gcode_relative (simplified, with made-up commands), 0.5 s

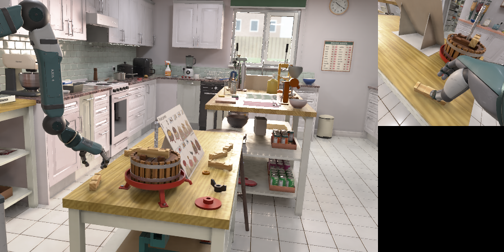R -26 -512 94, 33 -31 -89, -70 -72 0, 43, tips 15 18 124, 22 76 125, 4 77 125. Base. Camera -1125 204 531, 64 -74 -21, -75 -66 4

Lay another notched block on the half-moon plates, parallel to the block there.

G91 G1 X-1.5 Y0.5 Z-20.6 A0.3 B0.7 C0.5 S43.5
